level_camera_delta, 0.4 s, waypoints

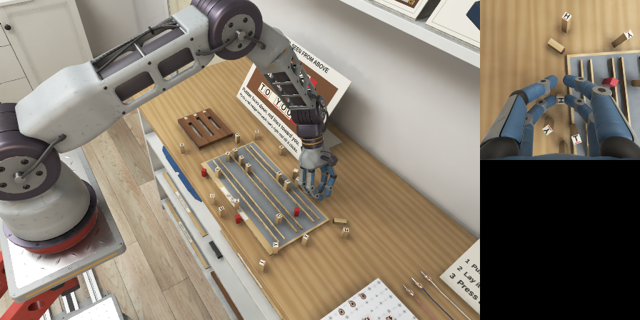R 243 790 645, 22 90 -38, -87 0 -50, 7, tips 18 -10 147, 18 13 147, -18 14 147, -18 -14 147. Base. Camera 834, 1 72 70, 100 -1 0

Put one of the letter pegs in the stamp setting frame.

R494459506500506500493t500507500i500491500m500499500r500500499
